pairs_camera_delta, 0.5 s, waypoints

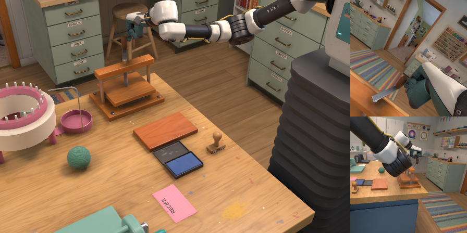R -168 -291 1516, -32 63 71, -63 -70 34, 0, tips 21 44 81, 18 45 124, 6 43 74, -10 40 67, -22 39 60. Camera 946, 2 -79 -62

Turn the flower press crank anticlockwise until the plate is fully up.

position x=-80 y=+48 z=-63 rotation rx=+0.3 ry=+0.0 rz=+0.1 thumb thumb_x=+0 thumb_y=+1 thumb_z=+0 index index_x=-1 index_y=+7 index_z=+2 middle middle_x=+0 middle_y=+0 middle_z=+0 ring ring_x=+0 ring_y=+0 ring_z=+0 little little_x=+0 little_y=+0 little_z=+0
